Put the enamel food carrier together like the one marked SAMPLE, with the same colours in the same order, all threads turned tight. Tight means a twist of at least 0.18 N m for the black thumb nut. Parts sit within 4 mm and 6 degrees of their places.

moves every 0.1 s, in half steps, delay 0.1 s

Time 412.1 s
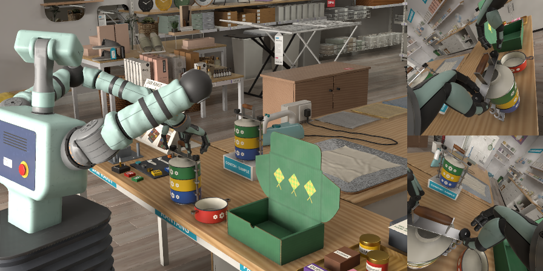C517 R488650708494598520596500529029t513519605i517562605m504559605e491578628 L467656738498598479400500508030t515483604i517441605m503439604e376592765

Li501499500
hold
R498496500500490500500t500498500i500502500m500502500 L498498500500494498500m500499500
R497498503500468500500 L495498503500484498500
R497498505500448500500i500501500e506510467 L495498505500474500500
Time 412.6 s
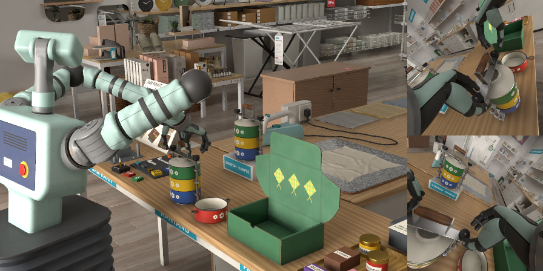C517 R488650708494598520595500532031t513518605i518561605m503561605e491578627 L467657738499598479400500506031t513483604i518439606m503439605e376592765

R499498506500434500500 L495496503500464500500
R499500506500428500500 L496496501500458500500e523430450
R500500502500426502500 L496496499502458500500
R500498500500428502500 L496496499502458500500e525454451
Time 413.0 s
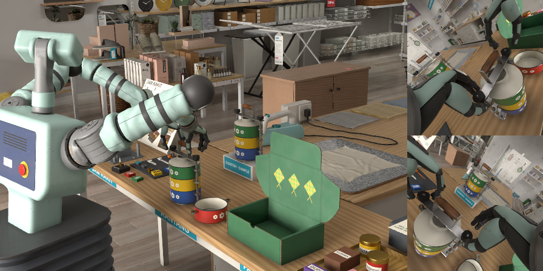C517 R488651710485598514570500572034t513516605i518563605m503563605e493581618 L467657739505598479402500480032t513483604i518439606m503438605e378579758

R500498500502438500500 L496498499500456500500
R497502503502456500500 L496498499498456500500
R497508503500478500500 L496496499500456500500
R496514501 L496496499500456500500
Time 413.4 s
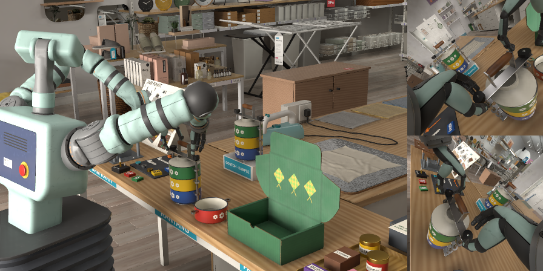C517 R488652710480598506531500595034t513516605i518563605m503563605e494584615 L467657739511598482413500450032t513483604i518439606m503438605e382571749

R496514499 L495498497500456500500
R496512499t500502500 L497496497500460500500t500499500i500502500m500501500
R496508499t500507499i500496500m500498500 L499496498500468500500t500491499i500507499m501503499
R496504499t500505500m500496500 L498498500500478500500t500496500i500505500m500505500
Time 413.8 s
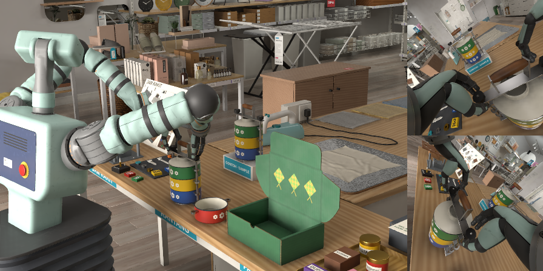C517 R488655710480598505528501596034t513517605i518563605m503563605e495586616 L467656739516598486434500425031t513483604i518439606m503439605e387568742

Rt500504500i500491500m500490500 Lt500496500i500506500m500505500
Rt500503500i500496500m500495500 L498496501502498499500t500502500i500504500m500504500
Rt500503500i500495500m500495500 Lt500502500m500505500
Rt500501500i500499500m500499500 L496498499500500500500t501492498i500505498m500502499
